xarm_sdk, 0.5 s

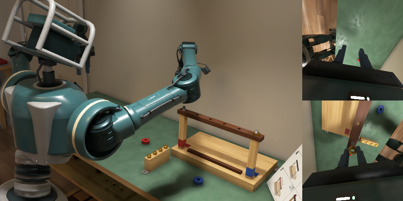R 570 -145 282, -2 1 -100, -86 -50 1, 23. L 400 330 335, -1 1 -100, 100 -2 -1, 39. Base. Camera -477 -886 764, 70 62 -36, 67 -74 2
right.set_servo_cartesian([570.0, -145.3, 282.2, 179.3, 0.9, -59.8])
right.set_gripper_position(179)
left.set_servo_cartesian([400.5, 330.4, 334.5, -179.7, -0.4, 88.7])
left.set_gripper_position(304)
base.move(0.0, 0.0, 0.0)

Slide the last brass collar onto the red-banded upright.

right.set_servo_cartesian([570.1, -145.7, 277.5, 179.8, 0.0, -59.9])
right.set_gripper_position(0)
left.set_servo_cartesian([400.3, 330.5, 334.5, -179.7, -0.4, 88.7])
base.move(0.0, 0.1, 0.0)
